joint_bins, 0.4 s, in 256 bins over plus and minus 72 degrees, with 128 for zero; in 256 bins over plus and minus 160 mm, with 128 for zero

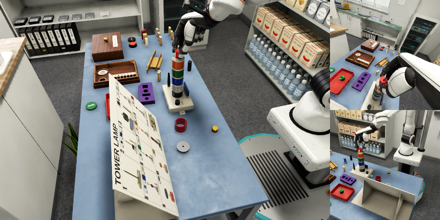R joints 18 -3 105 -56 65 80, 569 -275 256, 34 -2 -94, -5 -100 1, 20, tips 21 46 177, 34 87 178, 9 88 177, -14 61 79, -31 59 72. Torso joints 355. Base. Camera 806 457 710, -16 -68 -71, -97 25 -2

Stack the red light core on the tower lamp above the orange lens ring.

128 128 128 128 128 128 48 127 119 130 129 137 130 128 133 129 128 128 128 128 128 128 128 128 128 128
